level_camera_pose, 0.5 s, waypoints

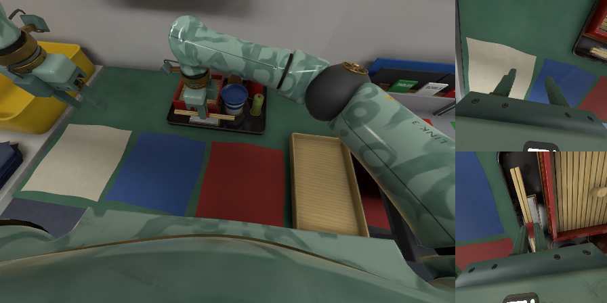R -78 388 326, -1 100 -1, 14 1 99, 13. L -349 291 271, 2 100 8, 100 -1 -9, 60. Base. Head 6 64. Camera 440, 0 90 44, 100 0 0
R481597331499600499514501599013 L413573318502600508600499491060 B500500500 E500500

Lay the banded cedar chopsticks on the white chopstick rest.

R480599333499600500514500599009 E500499
